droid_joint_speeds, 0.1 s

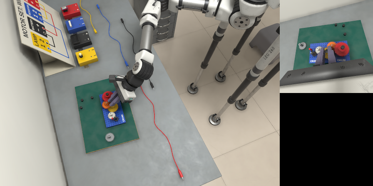R joints 49 89 -95 105 -132 66 70, 882 19 883, 68 -4 -73, -6 -100 0, 11. Torso joints 607. Base. Camera 938 431 1756, -19 -40 -89, -89 46 -2

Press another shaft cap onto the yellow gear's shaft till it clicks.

[0.00, 0.00, 0.00, 0.00, 0.00, 0.00, 0.00, 1.00, 0.000, 0.000, 0.000, 0.00]
